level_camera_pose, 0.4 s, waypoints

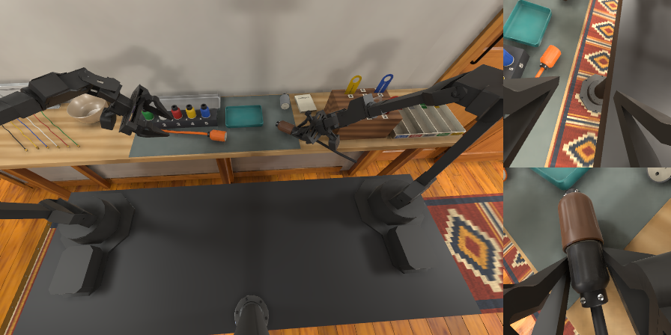R 180 635 533, -58 75 33, 51 1 86, 33. L -251 456 406, 63 77 3, 6 -1 -100, 63. Camera 1490, 0 86 50, 100 0 0
R545659383442575533551501586033 L437614351563577503506499400063

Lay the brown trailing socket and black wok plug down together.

R545662383442574534553502585024 L437614352563577503506499400063
